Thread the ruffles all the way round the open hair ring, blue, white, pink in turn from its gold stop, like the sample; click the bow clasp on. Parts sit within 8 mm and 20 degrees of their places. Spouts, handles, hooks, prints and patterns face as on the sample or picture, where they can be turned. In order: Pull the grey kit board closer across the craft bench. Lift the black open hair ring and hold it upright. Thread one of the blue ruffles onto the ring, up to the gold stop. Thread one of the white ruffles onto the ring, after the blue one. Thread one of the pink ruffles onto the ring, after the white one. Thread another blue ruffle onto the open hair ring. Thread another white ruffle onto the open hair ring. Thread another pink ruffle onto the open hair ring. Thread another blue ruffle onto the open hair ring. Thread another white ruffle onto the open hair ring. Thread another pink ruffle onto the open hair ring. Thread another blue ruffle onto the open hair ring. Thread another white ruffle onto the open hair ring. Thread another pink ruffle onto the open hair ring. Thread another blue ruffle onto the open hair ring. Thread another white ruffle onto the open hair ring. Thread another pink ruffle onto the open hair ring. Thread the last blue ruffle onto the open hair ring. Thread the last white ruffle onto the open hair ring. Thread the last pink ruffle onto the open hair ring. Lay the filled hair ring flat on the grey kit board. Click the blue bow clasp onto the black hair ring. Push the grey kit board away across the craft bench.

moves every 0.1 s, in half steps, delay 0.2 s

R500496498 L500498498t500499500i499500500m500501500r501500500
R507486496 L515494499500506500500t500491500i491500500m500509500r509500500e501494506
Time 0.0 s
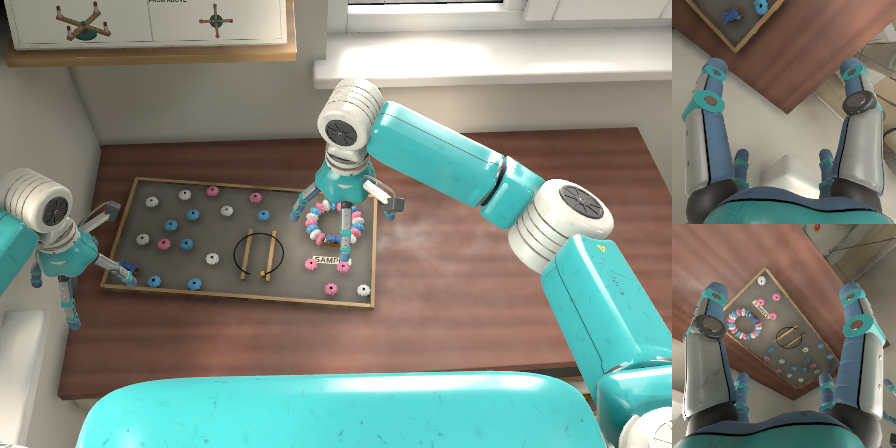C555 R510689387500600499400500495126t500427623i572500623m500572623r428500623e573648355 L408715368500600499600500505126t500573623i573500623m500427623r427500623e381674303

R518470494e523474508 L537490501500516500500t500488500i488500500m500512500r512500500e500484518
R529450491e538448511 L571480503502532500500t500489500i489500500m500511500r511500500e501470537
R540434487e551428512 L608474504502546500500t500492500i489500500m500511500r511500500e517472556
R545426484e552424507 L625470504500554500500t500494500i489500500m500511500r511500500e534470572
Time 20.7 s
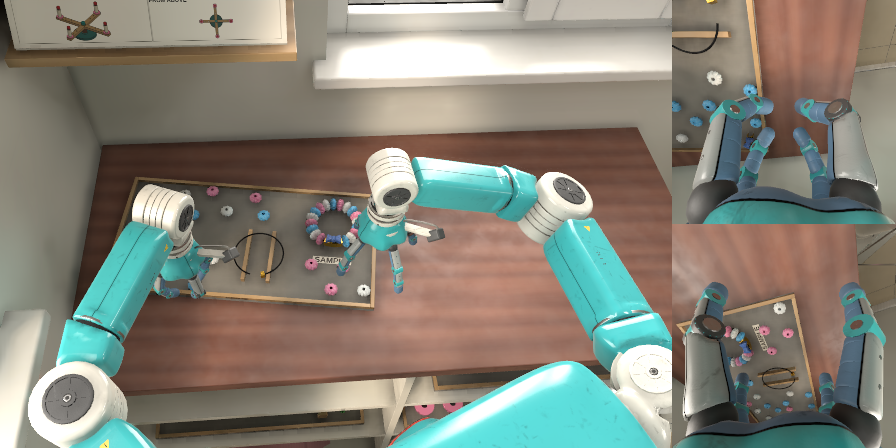C555 R527728394500600500412500453126t500427623i572500623m500572623r428500623e596696399 L444736380500600500567500426034t500524623i524500623m500476623r476500623e430686309

hold
hold
hold
hold
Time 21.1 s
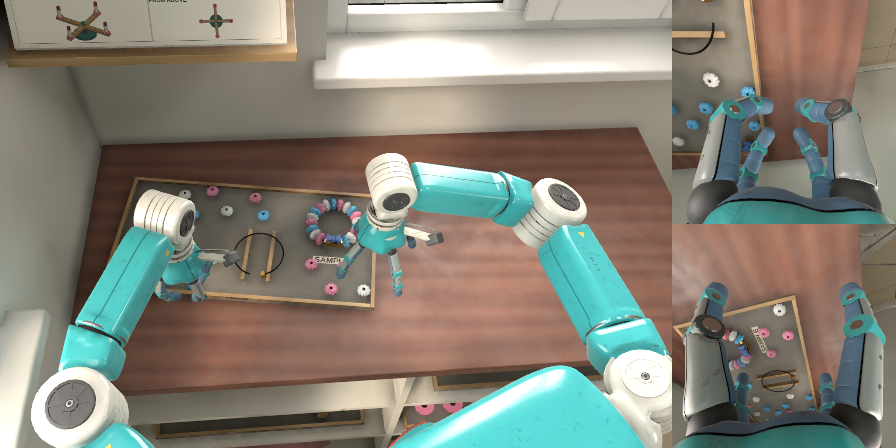C555 R527730393500600500412500453126t500427623i572500623m500572623r428500623e595700399 L444738380500600500567500426034t500524623i524500623m500476623r476500623e430689309

hold
Ri503500499r497500499
Ri510500495r490500495
Ri517500491r483500491
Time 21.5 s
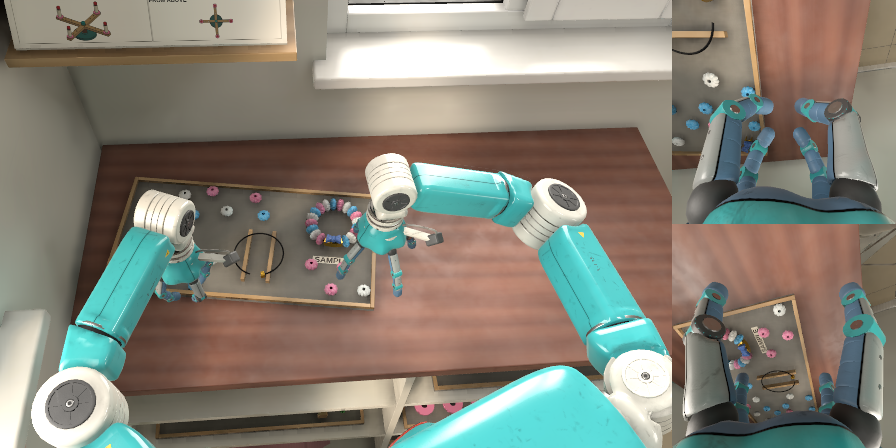C555 R527730393500600500412500453126t500427623i572500623m500572623r428500623e595700399 L444738380500600500567500426034t500524623i524500623m500476623r476500623e430689309

Ri513500492r487500492
Ri511500492r489500492
Ri508500494r492500493
Ri508500494r492500494
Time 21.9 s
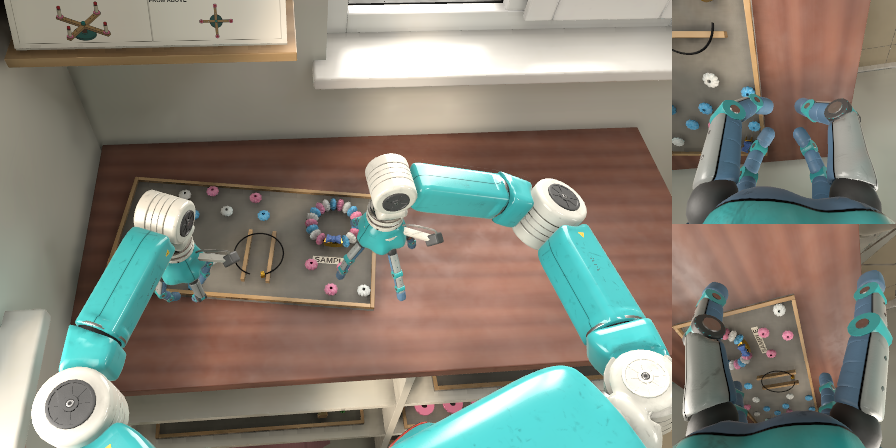C555 R527730393500600500412500453126t500427623i587500616m500572623r414500616e595700399 L444738380500600500567500426034t500524623i524500623m500476623r476500623e430689309

L501496498
Rt500502500m500499500 Lt500501500i502500500m500499500r498500500
R502494501500510500500t500510500m500490500e502488501 L508500499t500510500i510500500m500490500r490500500
R501488508500526500500t500512500m500488500e506476502 L520508501t500518500i518500500m500482500r482500500
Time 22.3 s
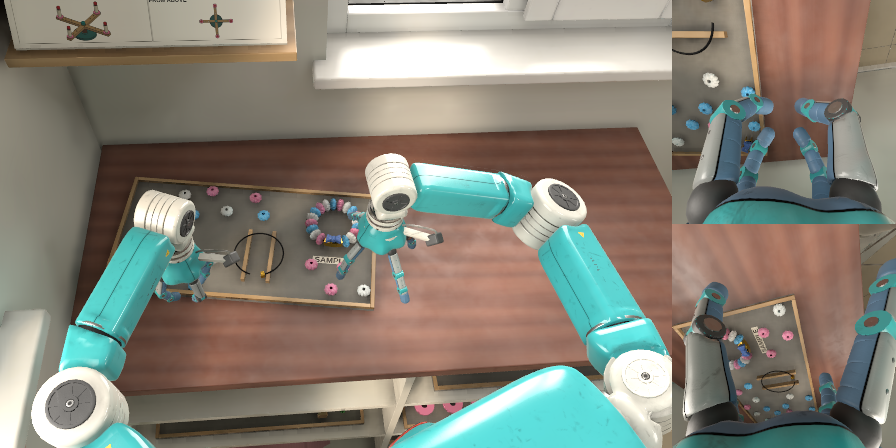C555 R527730393500600500412500453126t500428623i596500609m500572623r404500609e595700399 L444738380500600500567500426034t500524623i524500623m500476623r476500623e430689309

R501486511500550500500t500511500m500489500e510456503 L527512501t500524500i524500500m500476500r476500500
R500486513502572501500t500508499m500490499e516432503 L530514504t500526500i527500500m500473500r473500500
R500486513502582501500t500506500m500489500e513430500 L533516503t500526500i528500500m500472500r472500500
R500484513499586502500t500505500m500489500e508456499 L533516503t500522499i525500499m500475499r475500499
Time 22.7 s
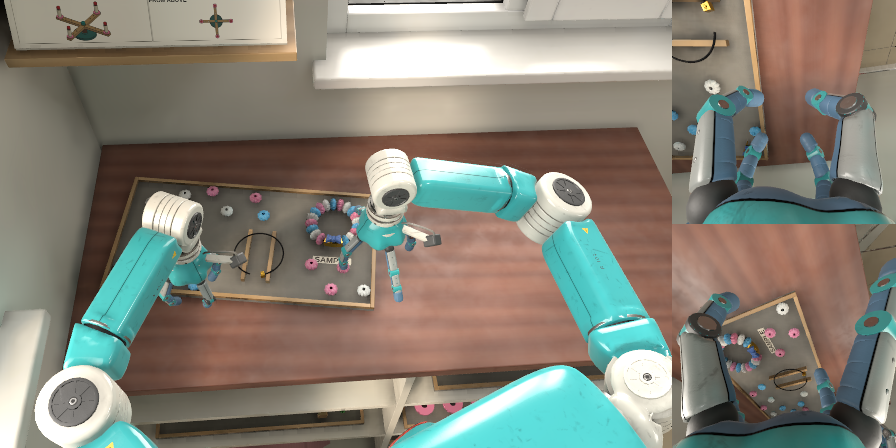C555 R527729395500600500404500472108t500440623i596500609m500561624r404500609e596695399 L447740381500600500567500426067t500541624i539500624m500461624r461500624e431690310

R500486513499572502500t500505500m500488500 L535516505t500514499
R500484513500550500500t500506500m500489500 L535514505t500507499m500492499
R501484511500528500500t500508500m500488500 L533514503
R500486510t500508500m500488500 L533516503
